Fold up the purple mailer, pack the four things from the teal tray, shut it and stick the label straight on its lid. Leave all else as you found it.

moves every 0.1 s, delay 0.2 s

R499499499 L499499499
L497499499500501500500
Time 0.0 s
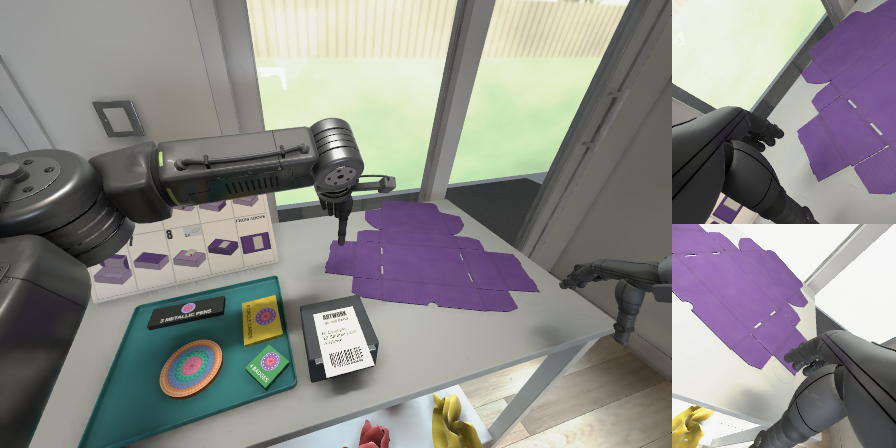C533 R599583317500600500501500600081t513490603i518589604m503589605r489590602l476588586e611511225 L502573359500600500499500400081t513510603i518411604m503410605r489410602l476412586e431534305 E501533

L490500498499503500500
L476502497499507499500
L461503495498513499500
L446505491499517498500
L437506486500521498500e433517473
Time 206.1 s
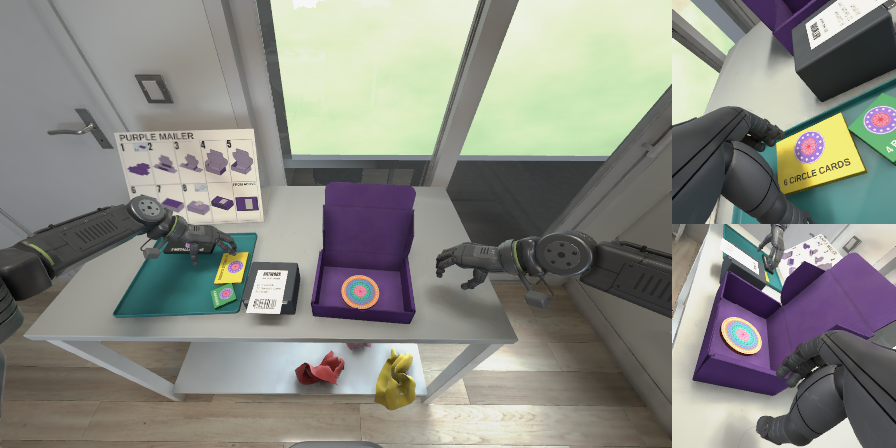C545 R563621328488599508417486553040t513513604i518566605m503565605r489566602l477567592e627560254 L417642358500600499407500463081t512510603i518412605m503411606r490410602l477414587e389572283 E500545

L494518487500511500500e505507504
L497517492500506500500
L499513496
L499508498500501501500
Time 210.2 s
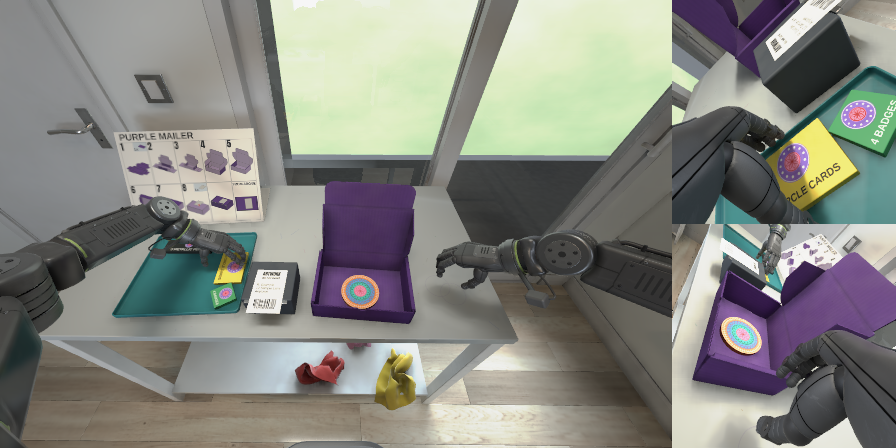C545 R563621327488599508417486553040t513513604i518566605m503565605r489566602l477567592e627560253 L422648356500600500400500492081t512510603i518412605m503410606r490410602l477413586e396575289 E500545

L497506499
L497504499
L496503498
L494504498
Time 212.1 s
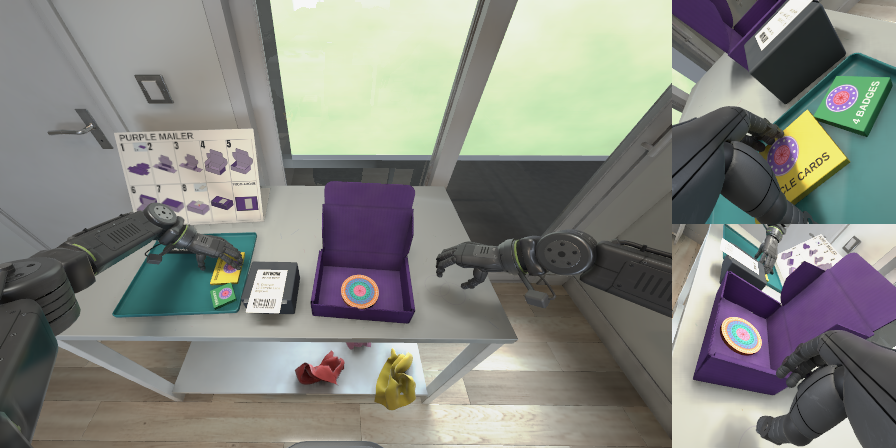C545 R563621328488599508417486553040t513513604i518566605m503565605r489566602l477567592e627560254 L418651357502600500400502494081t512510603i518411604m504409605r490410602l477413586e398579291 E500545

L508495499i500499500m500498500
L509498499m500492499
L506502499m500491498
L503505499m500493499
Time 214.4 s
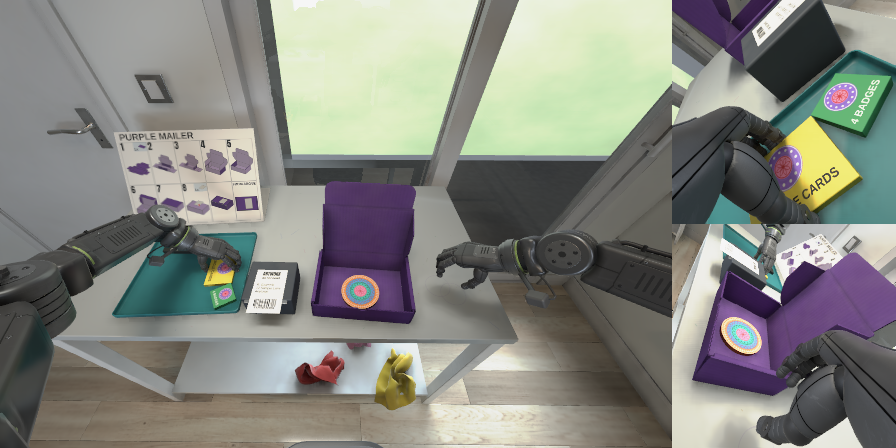C545 R563621327488599508417486553040t513513604i518566605m503565605r489566602l477567592e628560254 L419653356500600500400500492071t512504604i518420606m504419605r490420602l477419589e398579289 E500545

Lt500484502i500502502m500502501
L500499499t500475501i499511502m500504500r500503501
L500494499t499477500i499510502m500506500r500504501
L500486499m500508500e496490500
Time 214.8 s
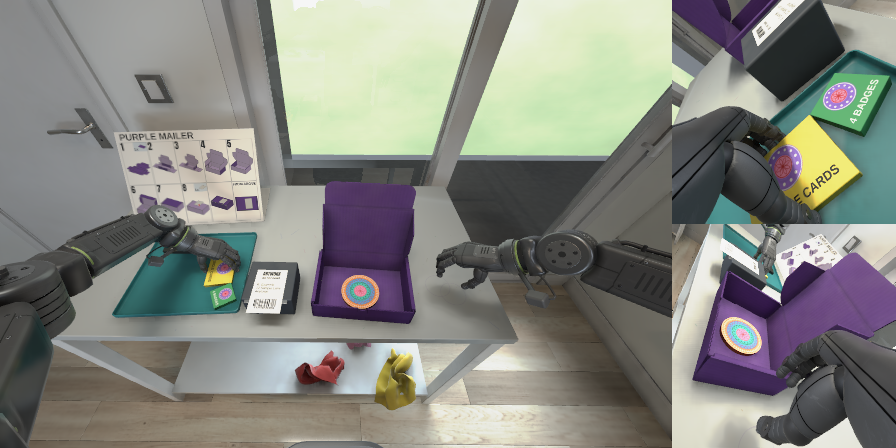C545 R563621328488599508417486553040t513513604i518566605m503565605r489566602l477567592e627560254 L418653356500600500400500491071t514501605i518417606m504419605r490420602l477421590e397579289 E500545

L500471499t498479500e490482497
L501458499i500509502e487476495
L503448497500498500500e483473492
L506446494500496500500
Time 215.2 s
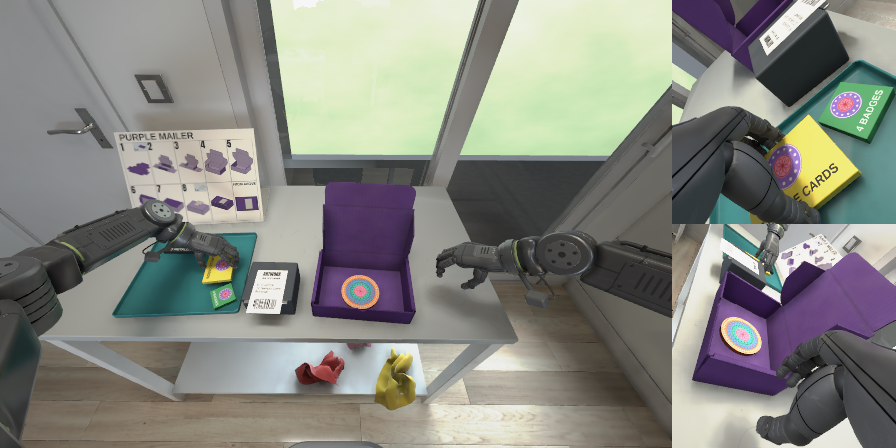C545 R563621327488599508417486553040t513513604i518566605m503565605r489566602l477567592e628560253 L419647355500600500400500491069t513500605i517418606m503419605r489419602l477421590e396576288 E500545

L516454486500490500500
L527466478500484500500
L535480472500480499500
L539489469500478499500
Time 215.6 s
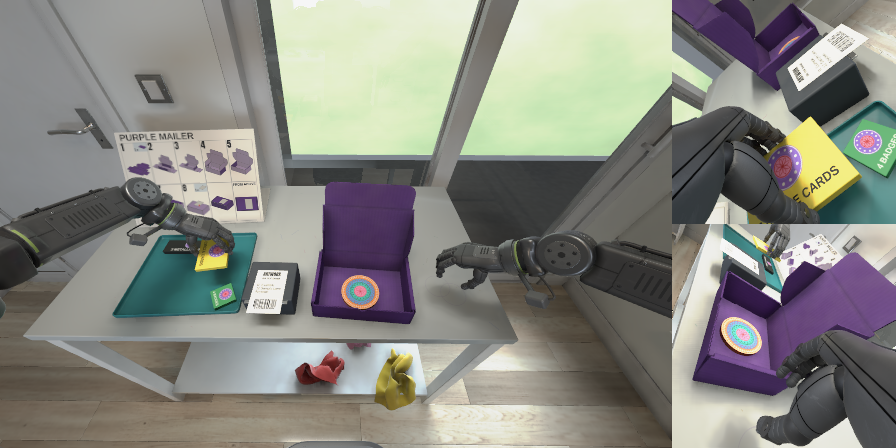C545 R563621327488599508417486553040t513513604i518566605m503565605r489566602l477567592e627560253 L422630353499600500401499484070t512501605i517418606m503419605r489419602l477421590e388566283 E500545

L540495468500477499500
L541496468500476499500
L541497468500477499500e493489489
L541496468500477498500
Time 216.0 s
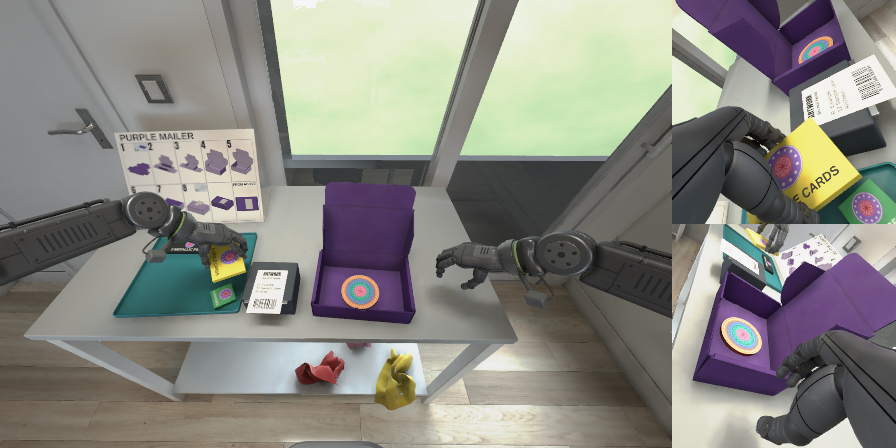C545 R563621328488599508417486553040t513513604i518566605m503565605r489566602l477567592e628560254 L435626343498600500409498458070t512501605i517418606m503419605r489420602l477421590e381562273 E500545

L544496469500477498500t498479500r501504500
L547497472500477499500
L554499478500478499500
L560500484500478499500
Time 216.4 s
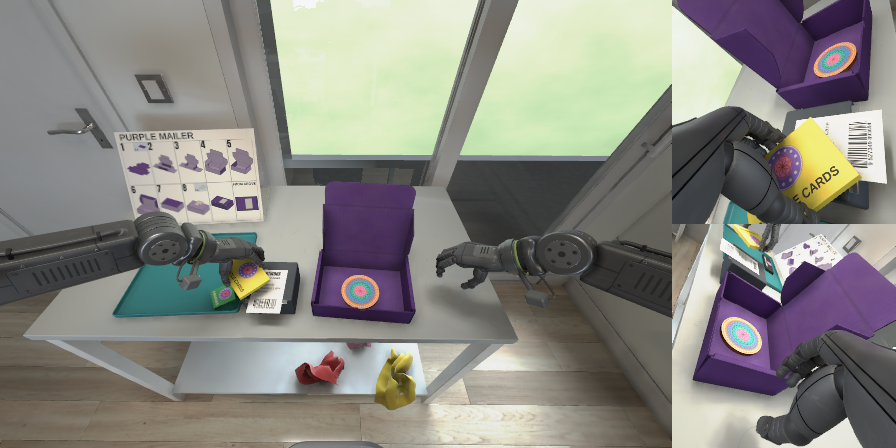C545 R563621328488599508417486553040t513513604i518566605m503565605r489566602l477567592e627560254 L450625332499600500425499434070t512501605i517418606m503419605r490419602l477421590e379559270 E500545

L564501490500478498500
L566502493501479499500
L567502493501480499500e557519554
L567502493501481499500e567516552
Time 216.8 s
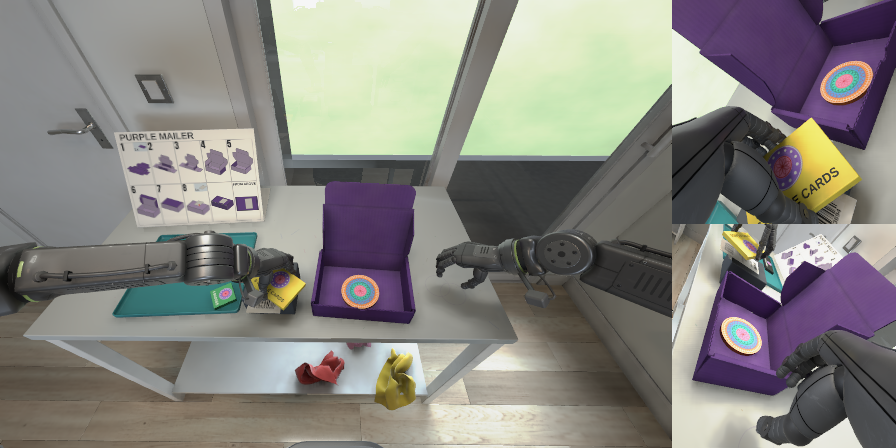C545 R563621328489599508417486553040t513513604i518566605m503565605r489566602l477567592e627560254 L471625327499600499445499417070t511501605i518418606m503419605r490419602l477421590e386563282 E500545

L567502495501481499500e575506549
L564503499500483499500e579492543
L557504511501488500500e573479534
L549505523501493500500e565473524
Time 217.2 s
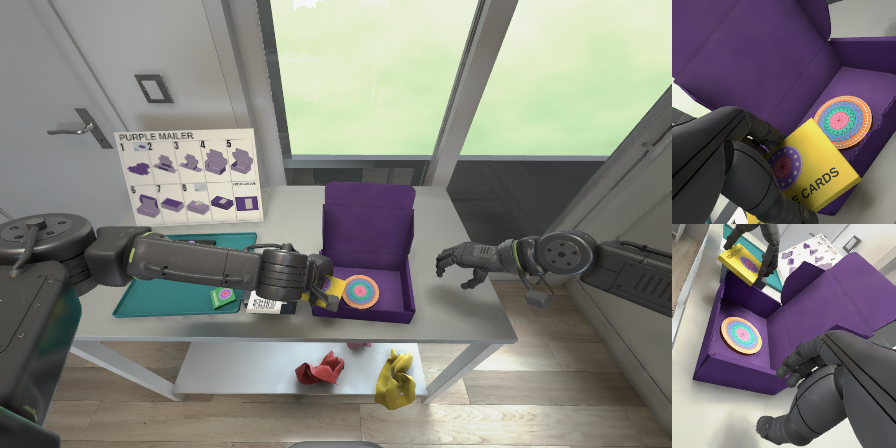C545 R563621328489599508417486553040t513513604i518566605m503565605r489566602l477567592e627560254 L495626325500600499466499406070t511501605i518418606m503419605r490419602l477421590e408568301 E500545

L543505532e553481515
L537505534t501479500i500508501r500505501e545491509
L524502524e527500504
L511501512e512502501
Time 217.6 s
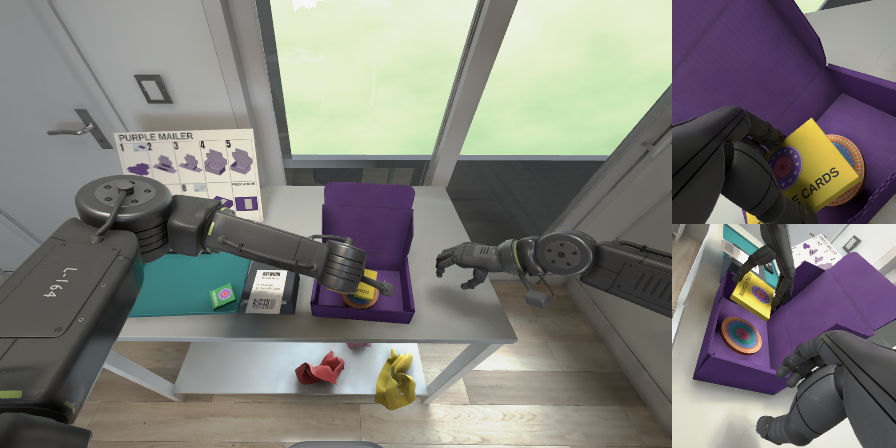C545 R563621328488599508417486553040t513513604i518566605m503565605r489566602l477567592e627560254 L513629333499600499475499403070t511501605i518418606m503419605r490419602l477421590e432561311 E500545

hold
hold
hold
hold
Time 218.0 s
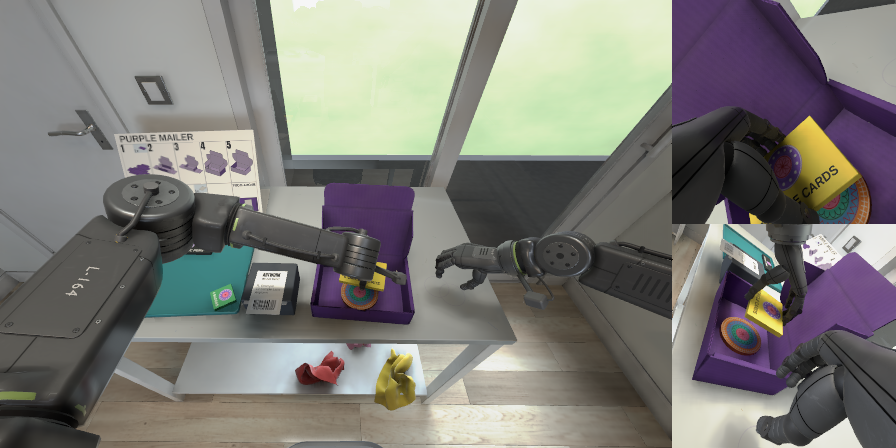C545 R563622327488599508417486553040t513513604i518566605m503565605r489566602l477567592e627560254 L518631338500600500475500403069t512501605i518418606m503419605r490419602l477421590e439562312 E500545

hold
hold
L498499499
hold
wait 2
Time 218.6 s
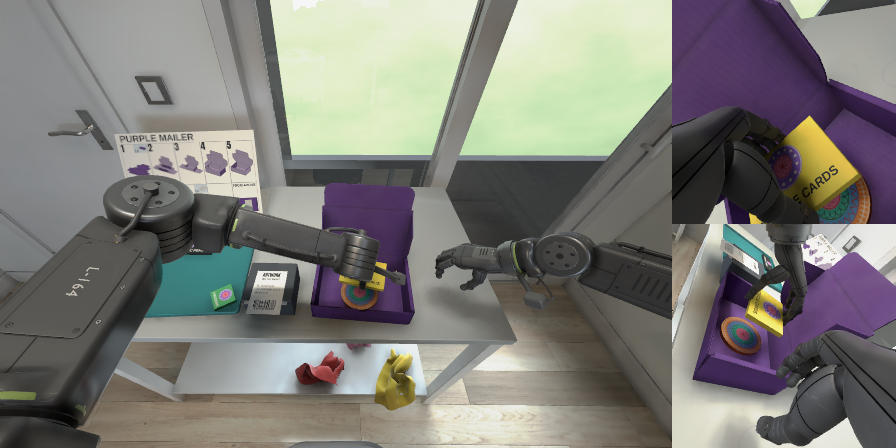C545 R563622327488599508417486553040t513513604i518566605m503565605r489566602l477567592e627560254 L517631338500600500474500403069t512501605i518418606m503419605r490419602l477421590e439562312 E500545

L499518500
L498536501
L498547501500499500500e509528498
L498545500
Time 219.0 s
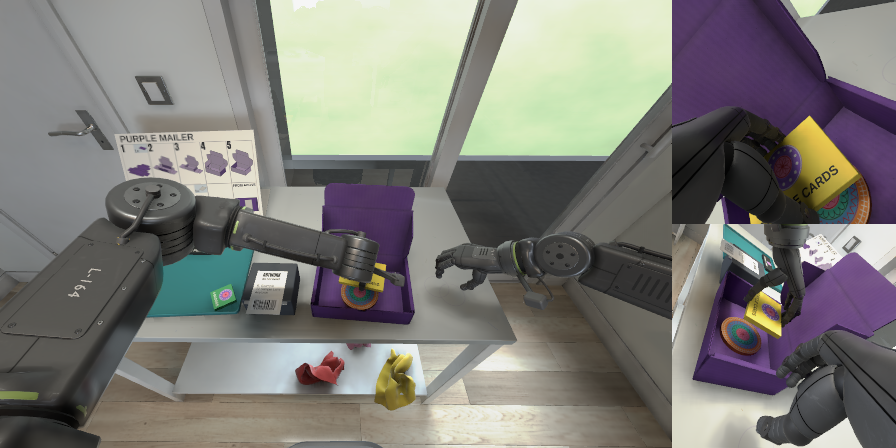C545 R563622328488599508417486553040t513513604i518566605m503565605r489566602l477567592e627560254 L517634339500600500474500403069t512501605i518418606m503419605r490419602l477421590e439563312 E500545

L499536499
L499526499t499479500m501508500r500504500
L499514499
L499506499
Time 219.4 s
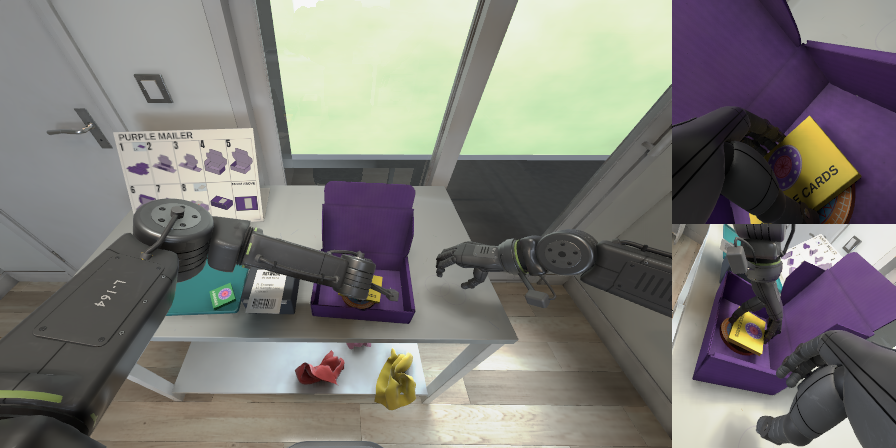C545 R563621327488599508417486553040t513513604i518566605m503565605r489566602l477567592e627560253 L517648339500600500475499403069t512501605i518419606m503419605r490419602l477421590e442571310 E500545

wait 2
Lt499484500i500506501m500506500r500503500
Lt500495500i500502500m500502500r500501500
Lt500501500i500499500m500499500r500499500
Lt500501500m500499500r500499500l500499499
Lt500501501i500498500m500498500r500498500l500498499
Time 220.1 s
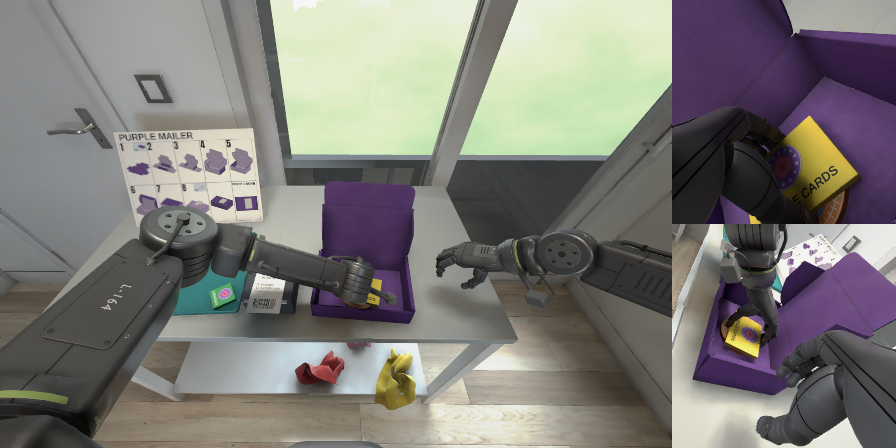C545 R563621328488599508417486553040t513513604i518566605m503565605r489566602l477567592e627560254 L517650339500600500475500403071t512502604i518418606m504419605r490419602l477421590e442574310 E500545

Lt500502500i500498499m500497500r500497500l500497499
Lt500503500i500497499m500496500r500496500l499495498
hold
Ll500498499
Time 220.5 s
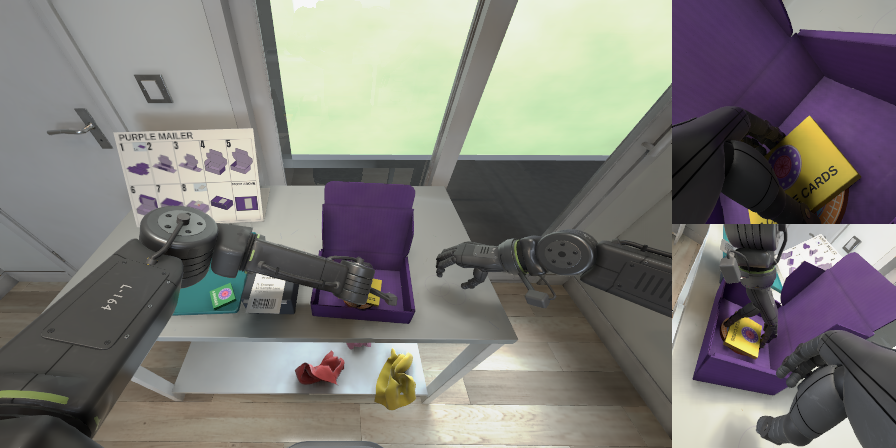C545 R563621328488599508417486553040t513513604i518566605m503565605r489566602l477567592e627560254 L517650339500600500475500403076t512504605i518416606m504416605r489416602l477420590e442574310 E500545

hold
Lt500501500m500499500r500498500l500497498
Lt501502500
L499497499
L498488498
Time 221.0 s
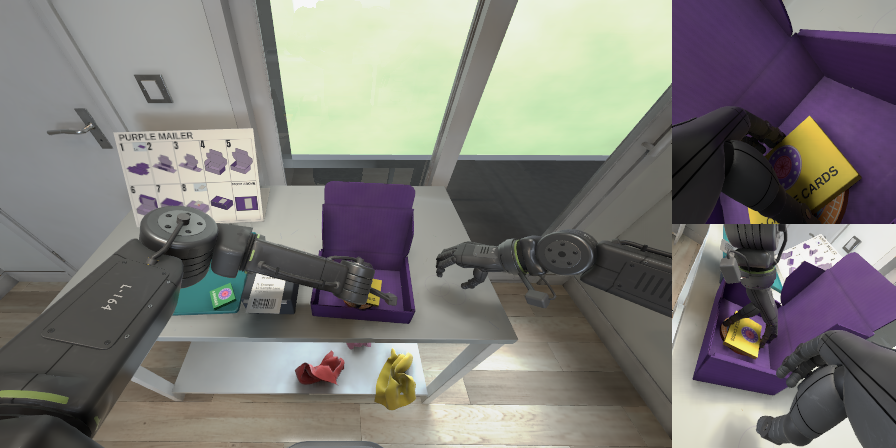C545 R563621327488599508417486553040t513513604i518566605m503565605r489566602l477567592e627560254 L517650339500600500475500403080t512507604i518416606m504413605r489413602l477416588e442574310 E500545

L498476497t500501500i500497499l500499500
L497460495e493475504
L495450490e489467504
L485451481
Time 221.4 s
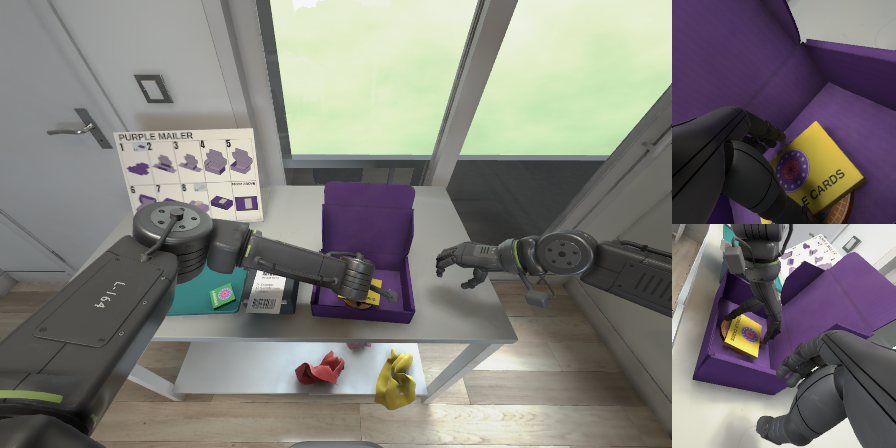C545 R563621327488599508417486553040t513513604i518566605m503565605r489566602l477567592e627560253 L517645338500600500475500403081t513508604i518415606m504413605r489412602l477413586e441572310 E500545

L473459472e474464499
L459473466e464468495
L449484467e457474490
L441492477499498501500e450483485
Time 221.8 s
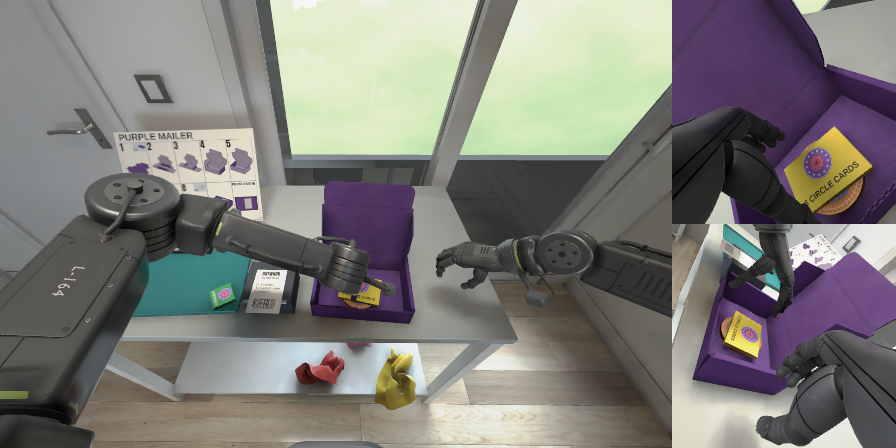C545 R563621327488599508417486553040t513513604i518566605m503565605r489566602l477567592e627560254 L511629332500600501475501403081t512508604i518414605m504413605r489412602l477413586e434561311 E500545

L436495489499496501500e444489479
L433496499499495501500e442490473
L432497503499495500500e438497465
L432498504499495500500
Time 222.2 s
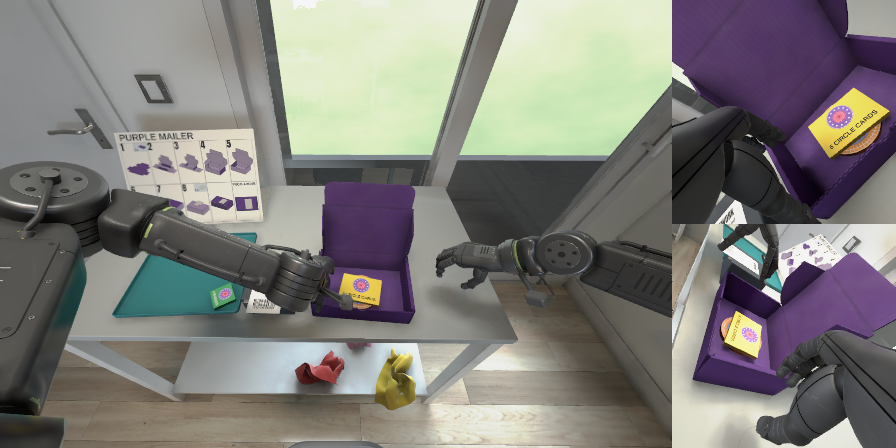C545 R563621328488599508417486553040t513513604i518566605m503565605r489566602l477567592e627560254 L491626325500600501478501402081t512508604i518414605m504413605r489412602l477413586e418554306 E500545

L432498504499495500500
L433498507500495501500
L435498511500495501500
L438499520500495501500e469496460
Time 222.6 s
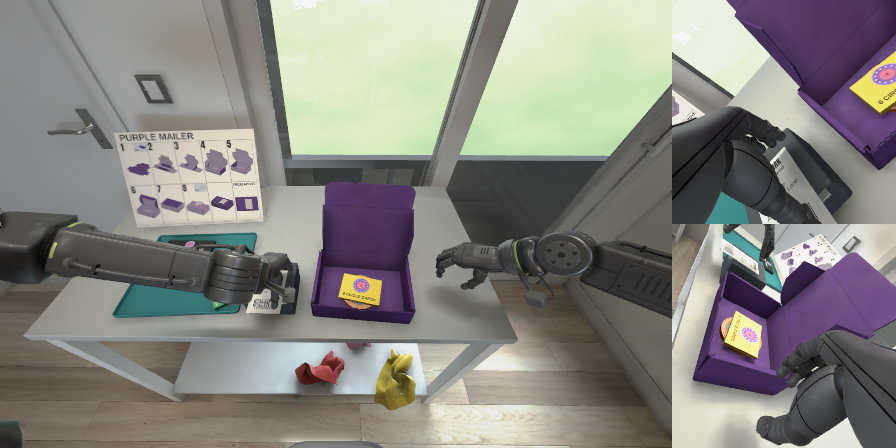C545 R563621328488599508417486553040t513513604i518566605m503565605r489566602l477567592e627560254 L467626327501600500484500401081t512508604i518414605m504413605r489412602l477413586e396553292 E500545

L441500528500496500500e477500466
L444501534500496500500e483500474
L445501536e488503480
L446500538501497501500e493504488
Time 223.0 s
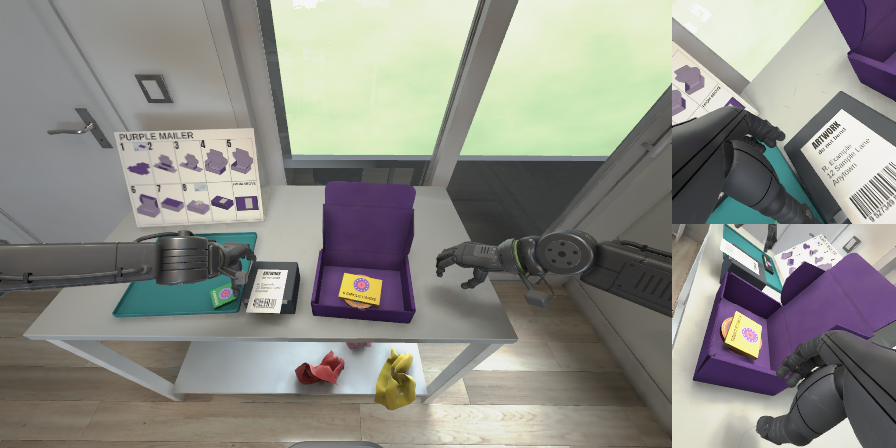C545 R563621328488599508417486553040t513513604i518566605m503565605r489566602l477567592e627560254 L446625335500600499489499401081t512508604i518414605m504413605r489412602l477413586e383552277 E500545

L446500538501497501500e496505493
L446500538501496501500e500502500
L446501538
L447501539501497500500
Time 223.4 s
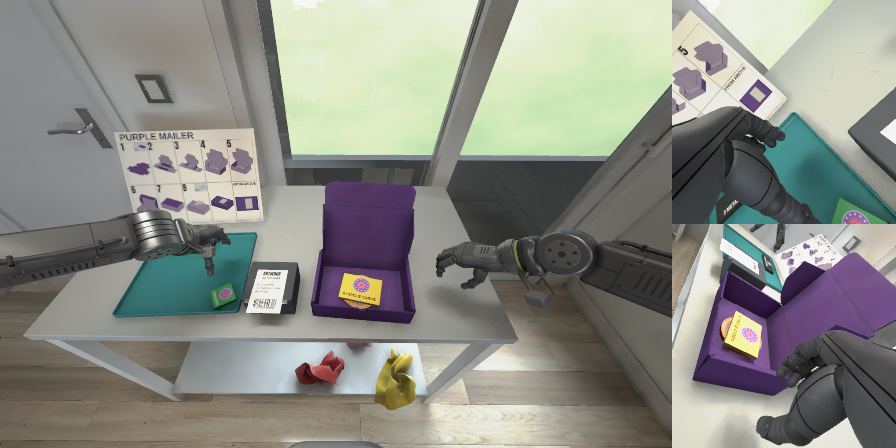C545 R563621328488599508417486553040t513513604i518566605m503565605r489566602l477567592e627560254 L426626348500600499492499400081t512508604i518414605m504413605r489412602l477413586e379553271 E500545

L447501539501497500500
L447500539501496500500
L448501538501496501500
L451508536
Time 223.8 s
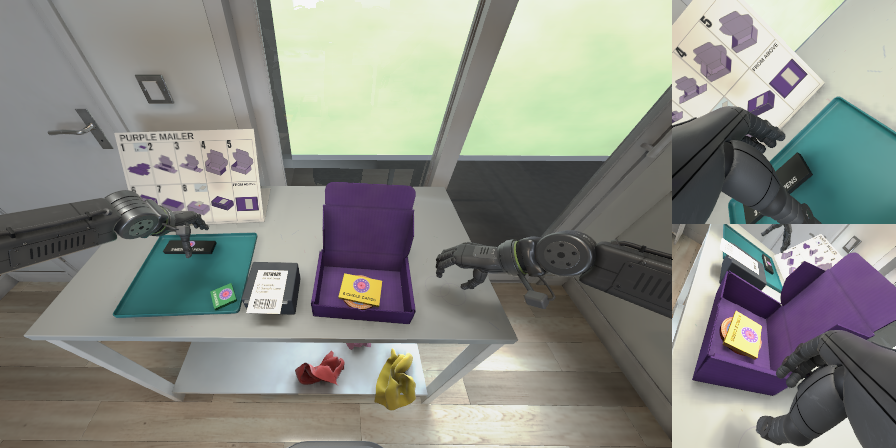C545 R563622328488599508417486553040t513513604i518566605m503565605r489566602l477567592e627560254 L407627362501600499496499400081t512508604i518414605m504413605r489412602l477413586e381554273 E500545

L457517532501498501500
L471532521
L486541510
L496534502500499501500
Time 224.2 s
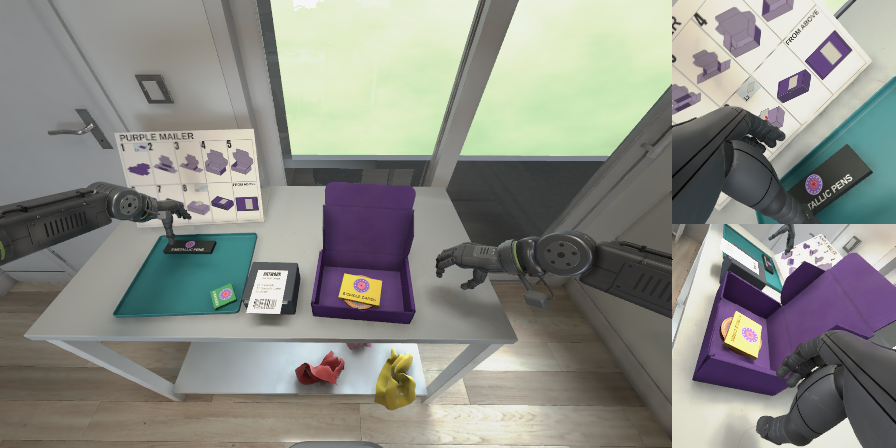C545 R563621328489599508417486553040t513513604i518566605m503565605r489566602l477567592e628560254 L390631375500600499499499400081t512508604i518414605m504413605r489412602l477413586e386558281 E500545

hold
hold
hold
hold
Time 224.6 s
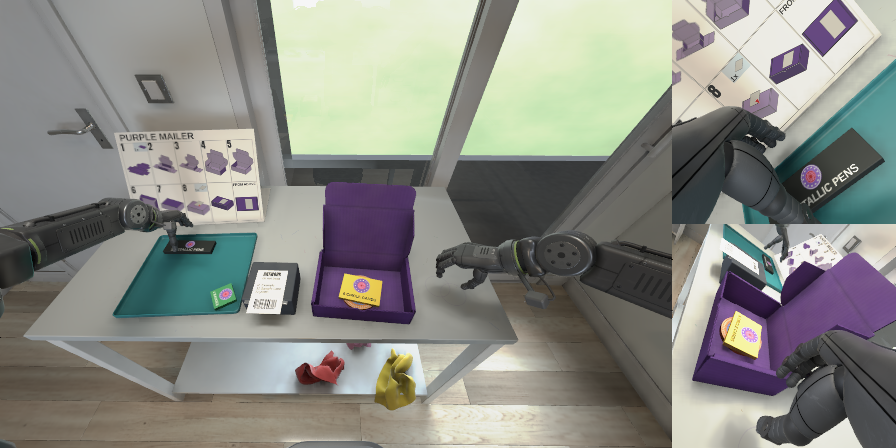C545 R563621327488599508417486553040t513513604i518566605m503565605r489566602l477567592e628560253 L388641376500600499500499400081t512508604i518414605m504413605r489412602l477413586e390565285 E500545

L501500499
hold
L501500499
L502500499
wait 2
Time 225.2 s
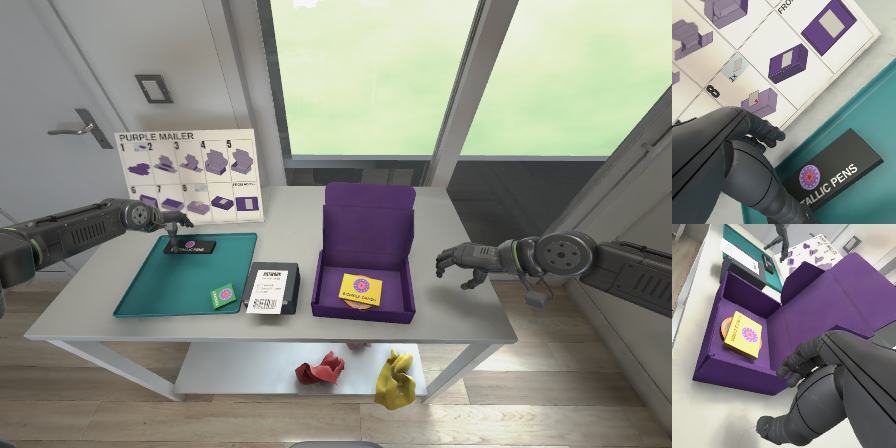C545 R563621327488599508417486553040t513513604i518566605m503565605r489566602l477567592e628560254 L388641376500600499500499400081t512508604i518414605m504413605r489412602l477413586e390565285 E500545

hold
L501509498t500498501i500501500m500502500r500503500l500502501
L501519498t500492501i500507500m500508500r500509500l500506503e507511506
L501525499t500489501i500510500m500512500r500512500l500509504e510515508
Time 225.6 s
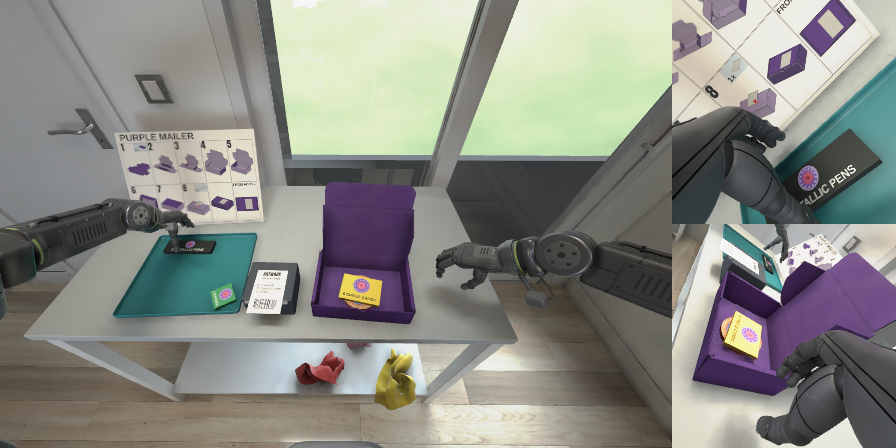C545 R563621327488599508417486553040t513513604i518566605m503565605r489566602l477567592e628560254 L388641376500600499500499400081t512508604i518414605m504413605r489412602l477413586e390565286 E500545

L501524499t500490500m500510500r500505500l500505502e510516507
L500521499t500498499i500501499m500505500r500505500l500504502e510514505
L500517498t500498500i500502500m500502500l500503501e508514504
L500511498t500498500m500502500
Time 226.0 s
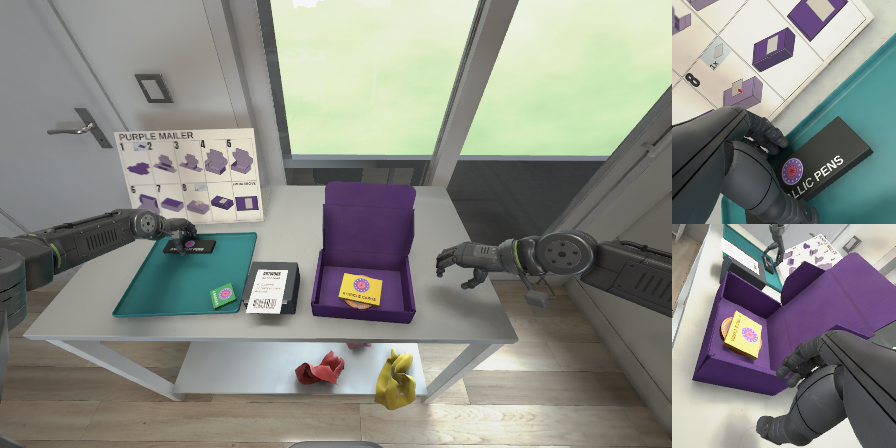C545 R563621327488599508417486553040t513513604i518566605m503565605r489566602l477567592e628560253 L388649376500600499500499400060t513497605i518425606m504424605r489422602l477421590e392569287 E500545

Lt500490500i500506500m500503499
Lt500499500i500500499m500501500
Lt500492500i500504500m500503500
L500501499500500500500t500504500i500499500m500499501l500501501
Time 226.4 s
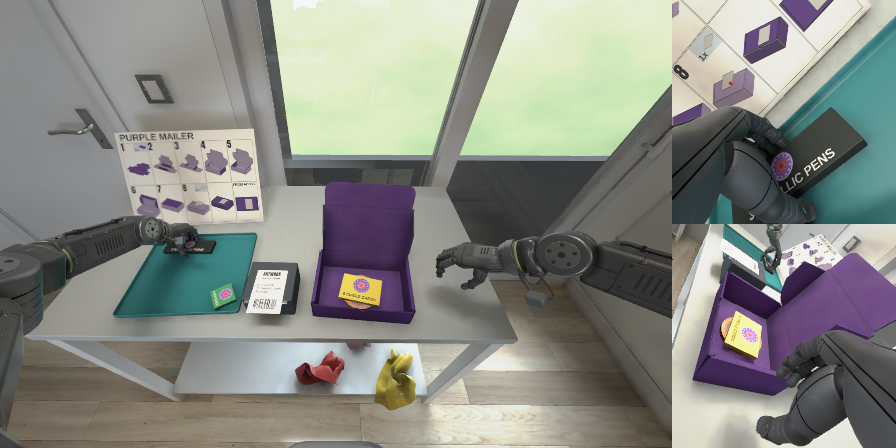C545 R563621328488599508417486553040t513513604i518566605m503565605r489566602l477567592e627560254 L388653376500600500500500400053t513492605i517427605m504427605r489425602l477424591e394573288 E500545

hold
Lt500506499m499498500
Lt500499499i500503500m499502500r500503500l500503500
Lt500491500i500509500m500508500r500509500l500508500
Lt500498500i500501500m500502500r500507500l500505500
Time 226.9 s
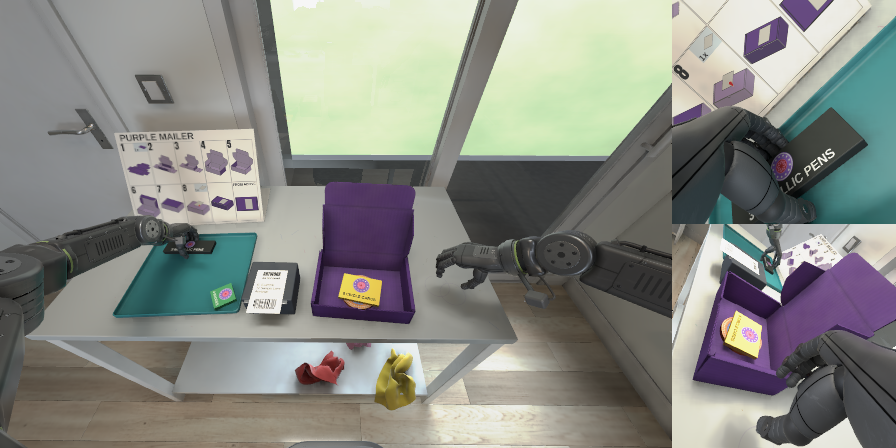C545 R563621328488599508417486553040t513513604i518566605m503565605r489566602l477567592e627560254 L388653376500600500500500400056t513495605i517426605m504427605r489425602l477425592e394573289 E500545

Lt500491500i500505500m500503500r500506500l500504500
Lt501483498i500509499m500504499r500505500l500503500
Lt501478496i500512499m500506499r500504500
hold
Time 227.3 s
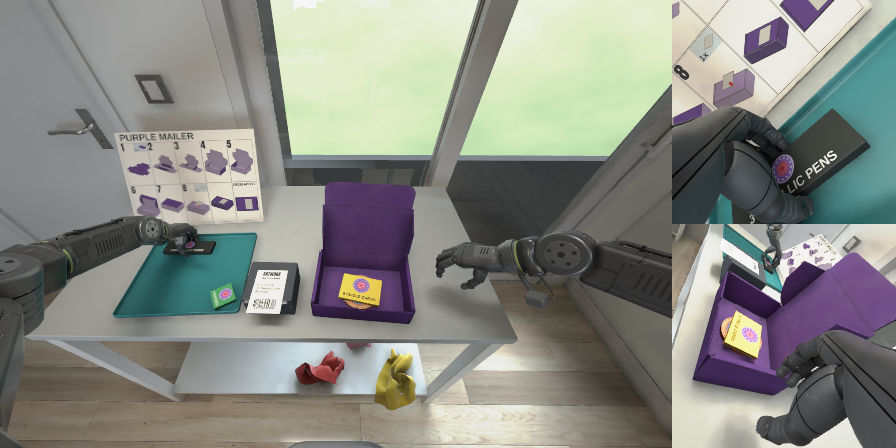C545 R563621328488599508417486553040t513513604i518566605m503565605r489566602l477567592e627560254 L388653376500600500500500400048t513490604i517430605m503431605r490433602l477432592e394573288 E500545

Lt501480496i500512498m500508499l500504500
Lr500504499
hold
L501499498
L501494498
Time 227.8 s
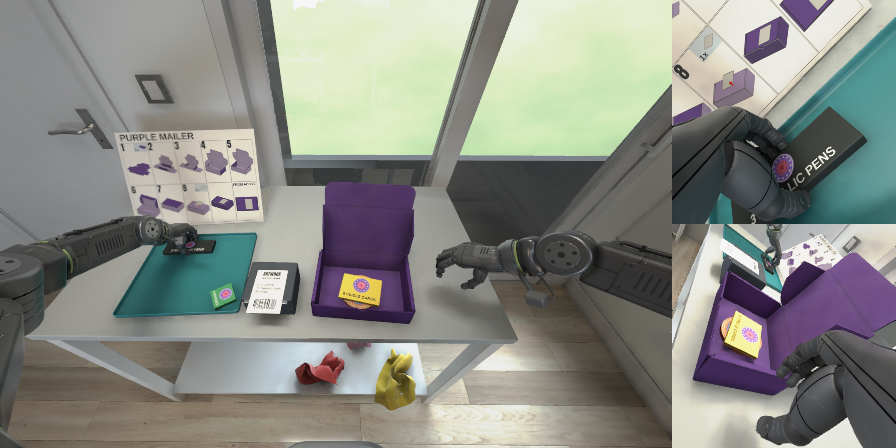C545 R563621328488599508417486553040t513513604i518566605m503565605r489566602l477567592e627560254 L388653376500600500500500400040t513486604i518433605m503434605r489434602l477437592e394573288 E500545

L501487499
L500472499
L501459498
L505450494e484466488
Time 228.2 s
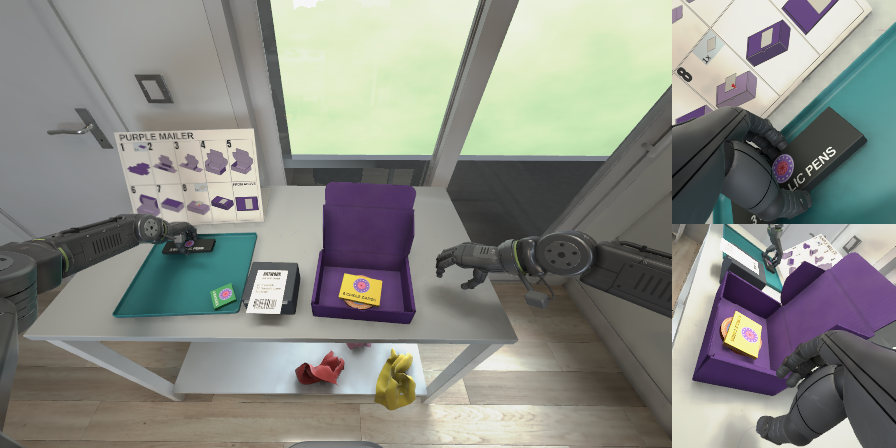C545 R563621327488599508417486553040t513513604i518566605m503565605r489566602l477567592e628560253 L389651376500600500500500400040t514486604i518434605m503434605r489435602l477438592e394572288 E500545

L513449490t499480496i500511499m500506499r501503500e484464487
L527460480500502499500e482471481
L540473470500503499500e482480477
L548485463500504500500e483489476
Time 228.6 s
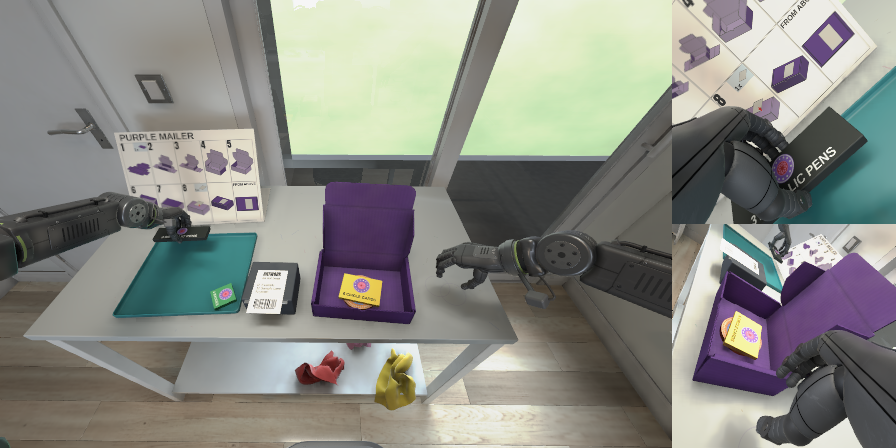C545 R563621327488599508417486553040t513513604i518566605m503565605r489566602l477567592e628560254 L391635374499600500500500400040t513486604i518434605m503434605r489434602l477438592e388561284 E500545

L552490461500504500500
L553493460499504500500
L554494460499504499500
L554495460
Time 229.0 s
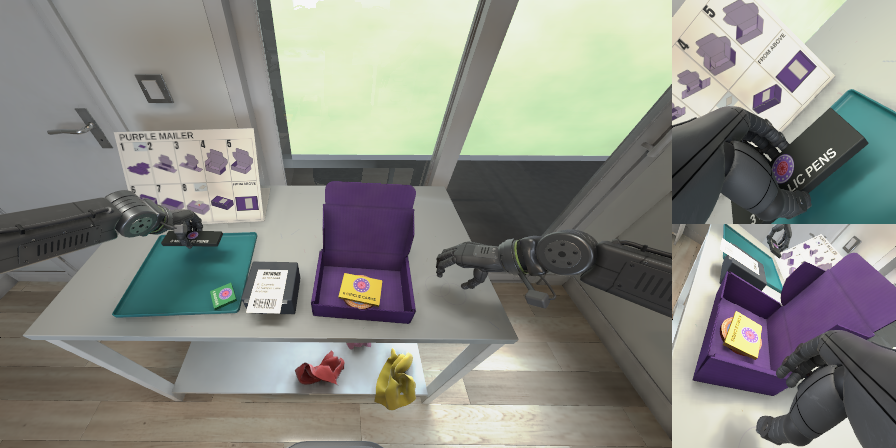C545 R563621328488599508417486553040t513513604i518566605m503565605r489566602l477567592e628560254 L407629362499600501496501400040t513486604i518434605m503434605r490434602l477438592e382555275 E500545

L554495460499503499500
L554495460499504499500
L554495460499504499500e503499505
L554495460500504499500e505500510
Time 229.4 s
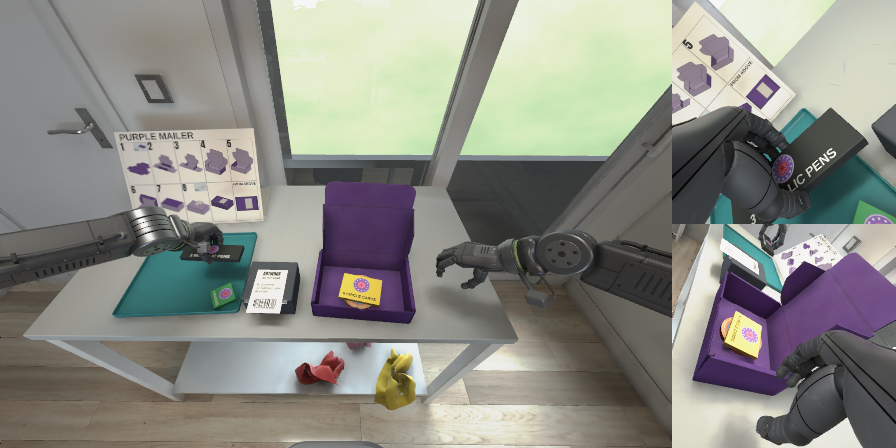C545 R563621328488599508417486553040t513513604i518566605m503565605r489566602l477567592e628560254 L426627349499600500492500400040t513486604i518434605m503434605r490434602l477438592e379555271 E500545

L554495461500504500500e509499516
L555496463499504500500e515501524
L557497468499504500500e520503532
L560499476499504499500e529503540
